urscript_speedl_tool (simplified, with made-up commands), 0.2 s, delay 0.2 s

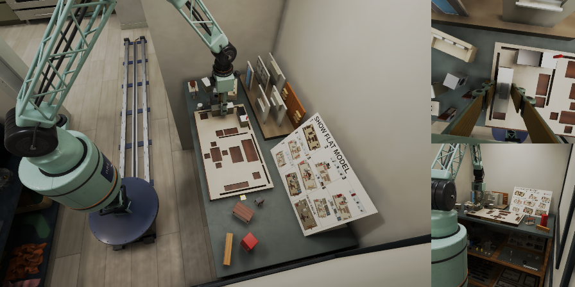R 28 873 790, 0 100 -1, 20 -1 -98, 47. Base. Camera 949, -1 84 54, 100 1 0

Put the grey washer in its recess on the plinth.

speedl(in_tool([-0.001, -0.051, -0.157, 0.00, -0.02, 0.07]), a=5)
rq_move(186)
set_base([0.000, 0.000, 0.00])
